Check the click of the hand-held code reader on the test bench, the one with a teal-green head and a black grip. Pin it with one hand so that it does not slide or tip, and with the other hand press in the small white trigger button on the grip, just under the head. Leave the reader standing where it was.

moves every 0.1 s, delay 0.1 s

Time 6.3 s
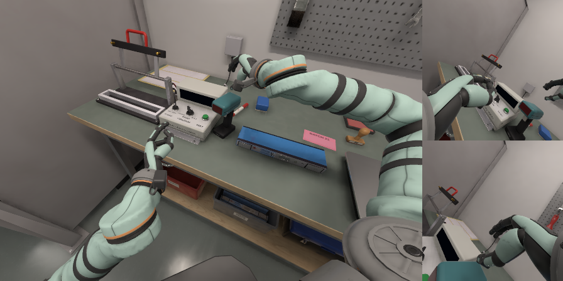C546 R519550367467577554491441580045t513511604i518568605m504569605e607544306 L486570317565516575574512434000t527435579i524408602m504466554e427616241

R498510502501499500500t500504500i500495500m500495500 L532522510500505511500e504494513
R498510502t500504500i500495500m500495500 L531521514500505510500e505492516
R498510502500499500500t500504500i500495500m500495500 L530519517500505510500e507490518
R497510501t500504500i500495500m500495500 L528517520500505510500e507488520
R498509500t500504500i500495500m500495500 L523514522500505509500e506486521
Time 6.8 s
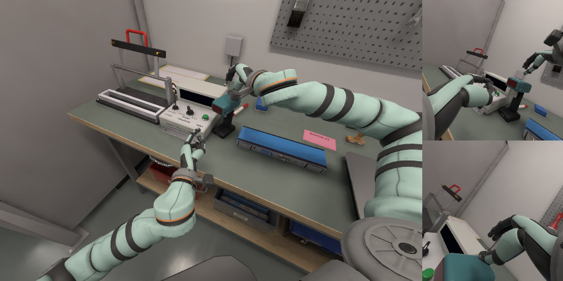C546 R518556369466577554490440580032t513516604i517560605m504561605e607547306 L504583326566529569564527428000t527435579i524408602m504466554e430612249

R498507500t500504500i500495500m500495500 L517510523500504508500e505485520
R498505500501499500500t500504500i500495500m500495500 L512506520500503506500e504485518
R499504499t500504500i500495500m500495500 L509502516500502505500
R499503499t500504500i500495500m500495500 L505500512500502504500
R499501499t500505500i500494500m500495500 L502499508
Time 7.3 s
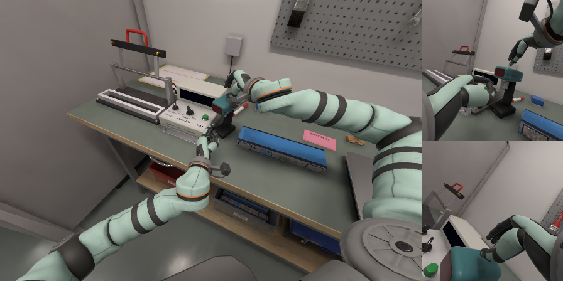C546 R518561369465577554489440579018t513522605i517552605m504554605e607550306 L513589337566538565555535424000t527435579i524408602m504466554e433605259

Rt500505500i500494500m500495500 L500499503
Rt500505500i500494500m500495500 L499498500500500500500
Rt500505500i500494500m500495500 L499498499
Rt499505500m500495500
Rt499505500m500495500
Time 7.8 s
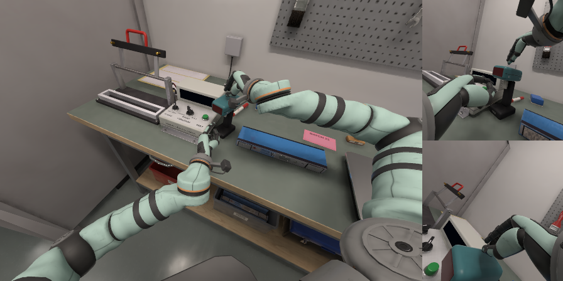C546 R518561369465577554489440579003t513529605i518544606m504546606e607550307 L513589339566538565554535424000t527435579i524408602m504466554e434603260

Rt500505500
Rt500505500
Rt501505498i500496499m500498499
Rt502515494i499490496m500495497 L499497497
Rt502515494i499489495
Rt501508497i499494498m500498499
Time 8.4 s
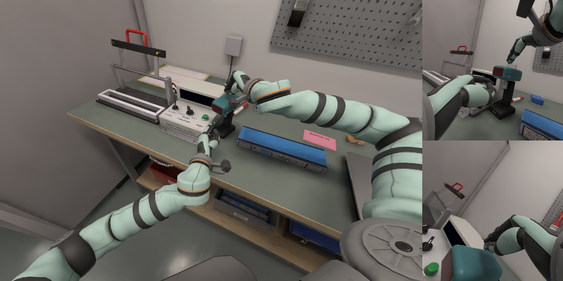C546 R518561369465577554489440579000t512535604i518541605m504541605e607550306 L513589338566538565554535424000t527435579i524408602m504466554e434603260

Rt501503499i500499500m500500501
Rt501502499i500501500
Ri500499500
Rm500499499
hold
R499500498
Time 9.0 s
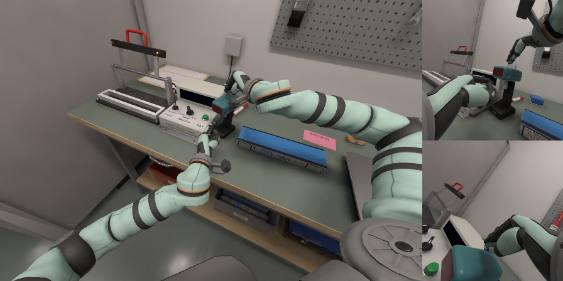C546 R518561369465577554489440579000t512534604i518542605m503540605e607550306 L513589338566538565554535424000t527435579i524408602m504466554e434603260

R498504497i500498499
R498505496
hold
R499500498
R499501498
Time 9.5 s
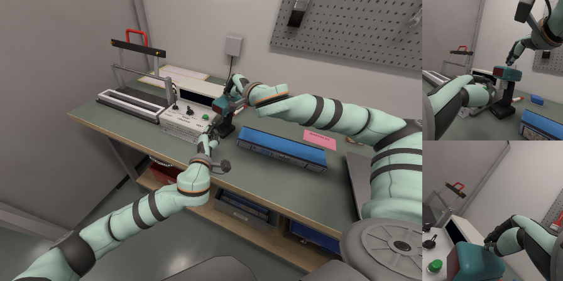C546 R517563369465577554489440579000t512534604i518542605m503540605e607552307 L513589338566538565554535424000t527435579i524408602m504466554e434603260

R500502498t501503499
R500502499
R499501499
R499501499
hold
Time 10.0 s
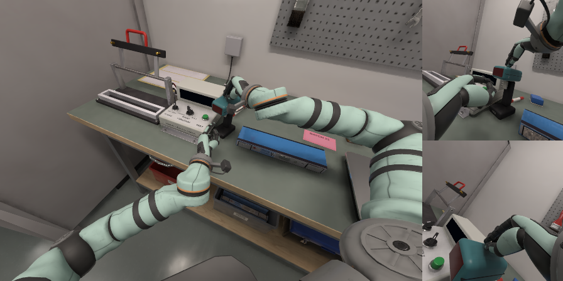C546 R517565369465577554489440579000t512535604i518542605m503541605e607553307 L513589338566538565554535424000t527435579i524408602m504466554e434603260

R500500498
hold
R499499499
Rt501505499i499493498m500497499
Rt501506498i499494498m500498499
R499501499i499492497m500497499
R499503499t501505498i499493497m501498499
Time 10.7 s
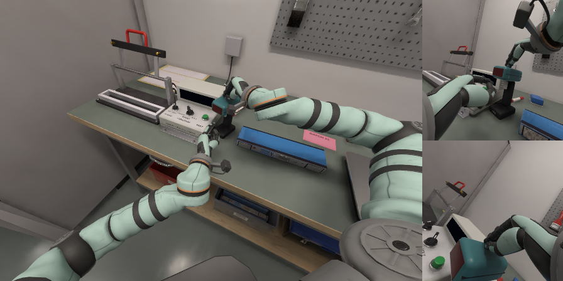C546 R517565369465577554489440579000t512536604i518542605m503541605e607553307 L513589338566538565554535424000t527435579i524408602m504466554e434603260

hold
R499504499t501505499
Ri498494498m500497499 L500499501
L504501508
R499504500 L507503515
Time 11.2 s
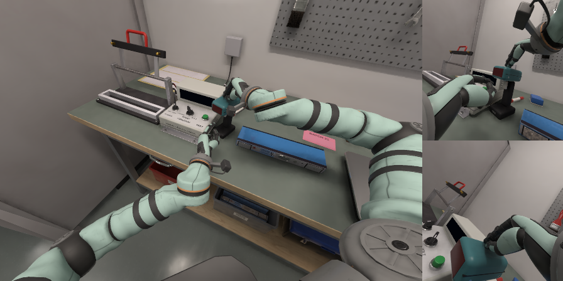C546 R517566369465576554489439579000t512537603i519542605m504542605e607554307 L513589339566538565554535424000t527435579i524408602m504466554e434603261

L509504521
L510504524e512487514
L509503523
L508502520
L507501515
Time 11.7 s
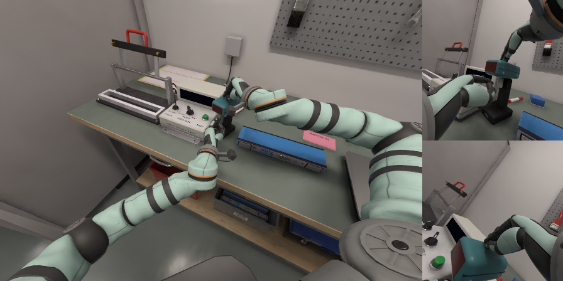C546 R517566369465576555489439578000t512537604i518542606m503542605e607554307 L518591351566538565554535424000t527435579i524408602m504466554e440598267

L505500511
L505499508
L504498505
L503499504e502492505
L503499503e500490507
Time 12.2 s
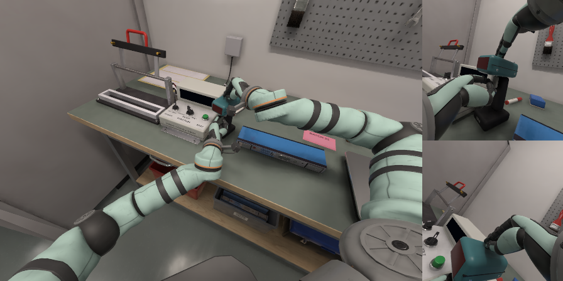C546 R517566369465576555489439578000t512537604i518542606m503542605e607553307 L521592357566538565554535424000t527435579i524408602m504466554e445595269

L502499502e500491506
L502499502i500499500e500494504
hold
hold
L500499501i500499499
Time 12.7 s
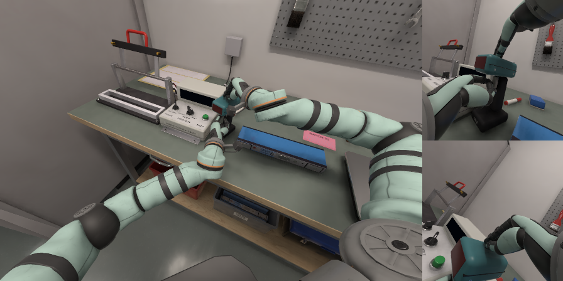C546 R517566369465576555489439578000t512538604i518542606m503542606e607554307 L522592358566538565555536424000t527435579i524408602m504466554e445592272

hold
L499499500i501499499
L497499497
L494499493
L491498488
R499502500 L489497483
